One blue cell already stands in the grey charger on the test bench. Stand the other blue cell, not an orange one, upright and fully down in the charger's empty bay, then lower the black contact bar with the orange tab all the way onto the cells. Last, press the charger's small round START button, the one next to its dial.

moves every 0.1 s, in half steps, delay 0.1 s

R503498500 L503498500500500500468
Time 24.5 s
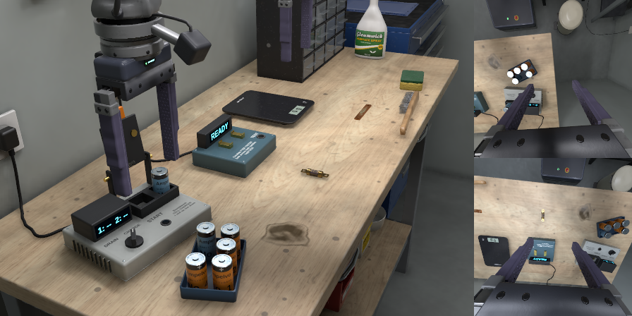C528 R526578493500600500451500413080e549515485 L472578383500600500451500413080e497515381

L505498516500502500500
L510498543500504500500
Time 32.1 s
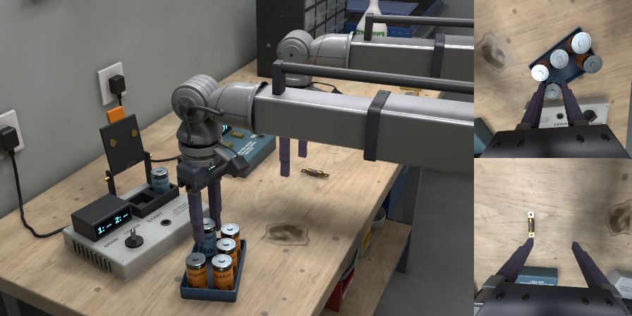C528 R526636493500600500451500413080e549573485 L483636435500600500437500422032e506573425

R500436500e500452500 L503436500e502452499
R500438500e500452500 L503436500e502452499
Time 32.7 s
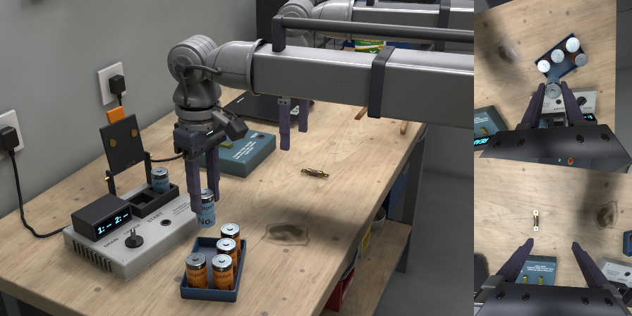C528 R526620493500600500451500413080e549558485 L483621435500600500437500422032e506558425

hold
hold
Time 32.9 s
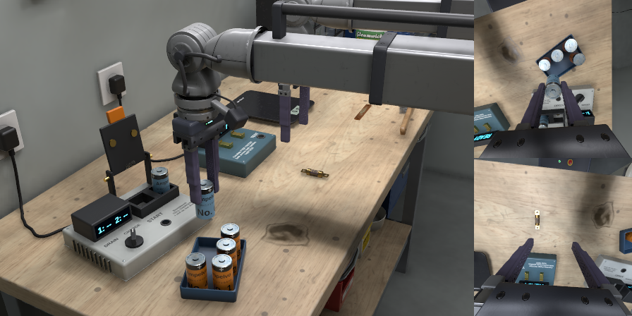C528 R526619493500600500451500413080e549556485 L483619435500600500437500422032e506556425

hold
hold
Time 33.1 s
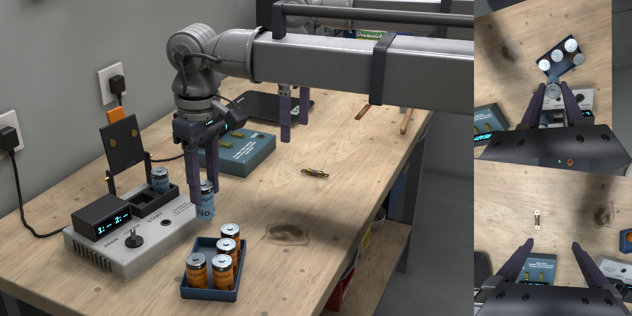C528 R526619493500600500451500413080e549556485 L483619435500600500437500422032e506556425

R502498499 L498496504
L482496516
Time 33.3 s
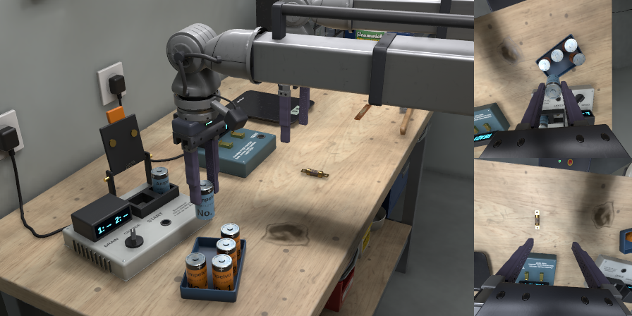C528 R526619493500600500451500413080e549556485 L482619436500600500437500422032e505556425

L461496532
L439498549
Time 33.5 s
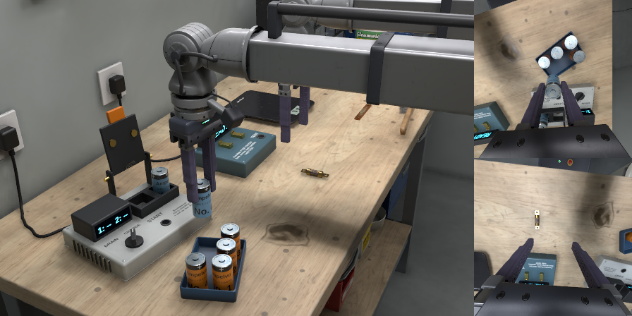C528 R526619493500600500451500413080e549556485 L479619438500600500437500422032e502556427

L423498561
L415498567
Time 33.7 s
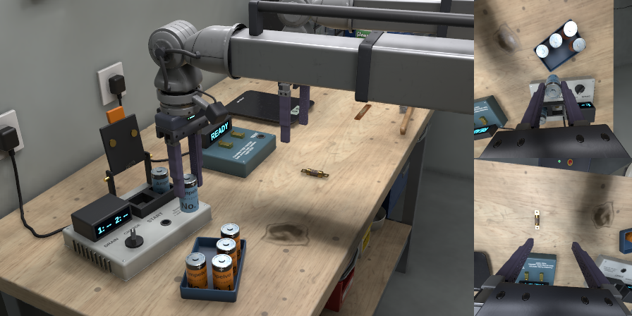C528 R526619493500600500451500413080e549556485 L469619446501600500437500422032e494556433

L417496566501500502500
L425496560
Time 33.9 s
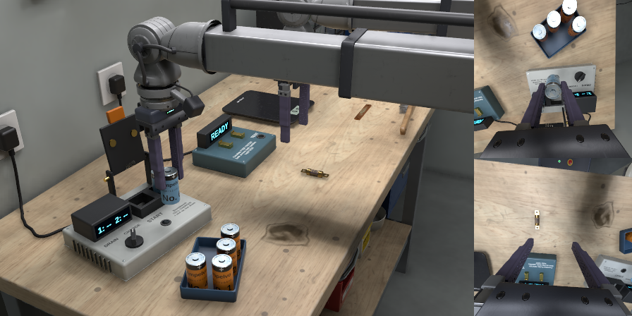C528 R525619493500600500451500413080e549556485 L463619451501600500437500422032e485556439

L438496550
L455496537
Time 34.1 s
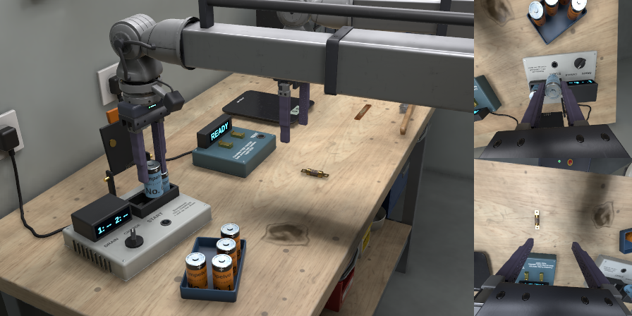C528 R525619493500600500451500413080e549556485 L454619457500600500437500422032e478556444

L473496523
L490496510
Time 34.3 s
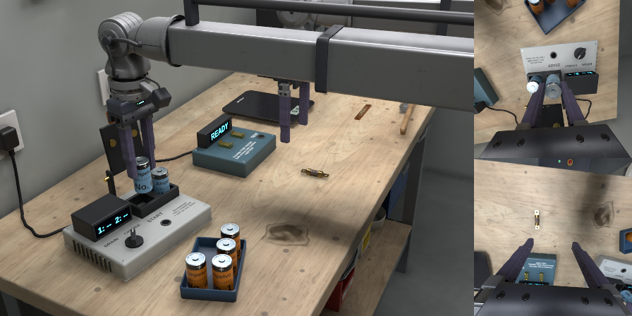C528 R525619493500600500451500413080e549556485 L452619458500600500437500422032e475556447

hold
L502496499
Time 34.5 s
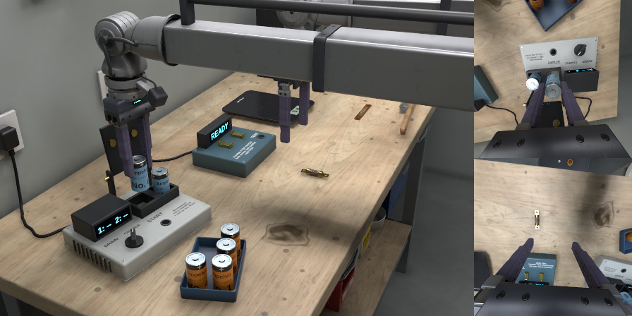C528 R526619493500600500451500413080e549556485 L452619459500600500437500422032e474556447

hold
hold
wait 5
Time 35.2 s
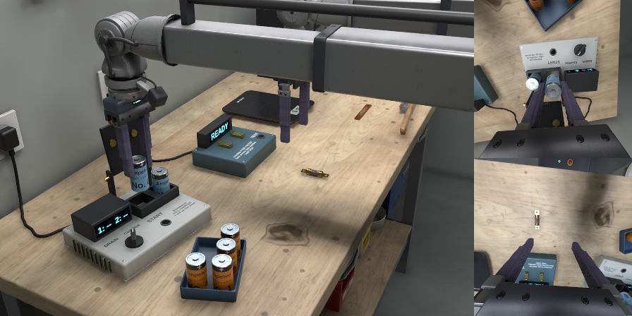C528 R525619493500600500451500413080e549556485 L452619459500600500437500422032e474556447

hold
L500496500
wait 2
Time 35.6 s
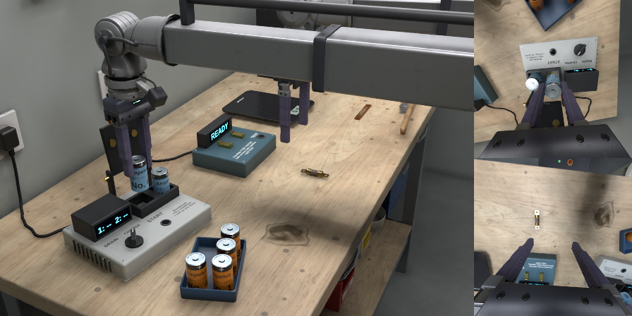C528 R525619493500600500451500413080e549556485 L451619459500600500437500422032e474556447

hold
L503498500
R502508499e500510500 L503506500e498510501
R502524499e500528500 L503524500e498528501
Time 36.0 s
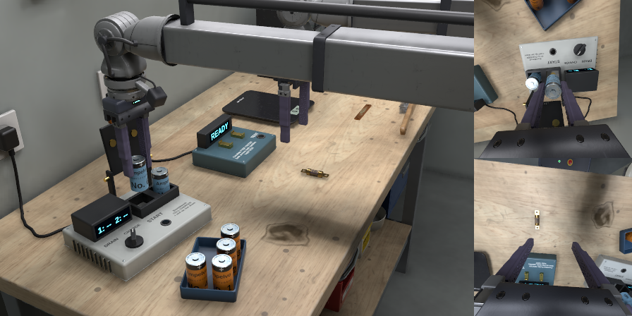C528 R525619493500600500451500413080e549556485 L451619459500600500437500422032e474556447

R502542499e500542500 L502540499e498542501
R503552500e500548500 L500550500e498548501
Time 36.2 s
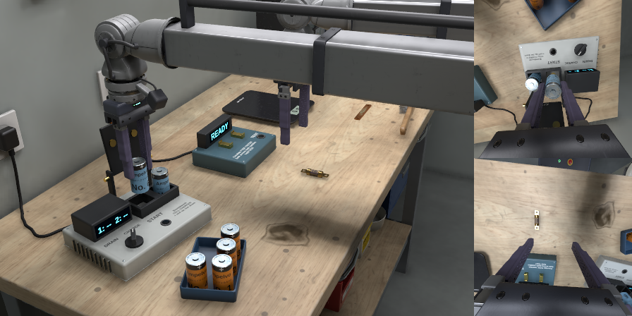C528 R525623493500600500451500413080e549561485 L452623459500600500437500422032e474561447

R503548500e500548500 L500548500e498548501
R503538500e500542500 L502538499e498542501
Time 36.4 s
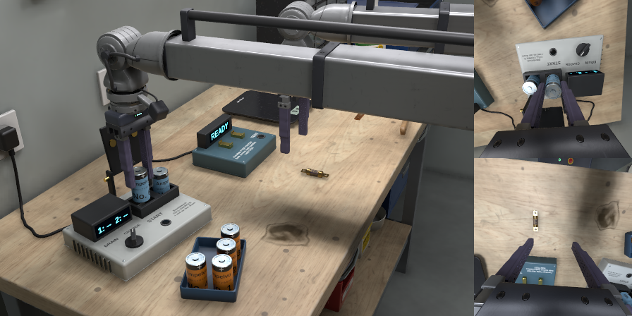C528 R526627493500600500451500413080e549566485 L451627459500600500437500422032e474566447

R502520499e500524500 Le500524500
Re500506500 L502502499
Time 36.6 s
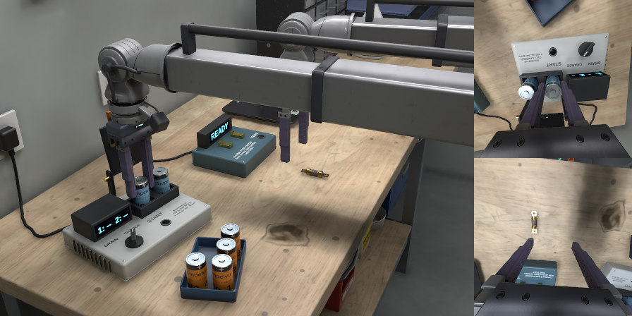C528 R526631493500600500451500413080e549569485 L451631459500600500437500422033e474569447

hold
hold
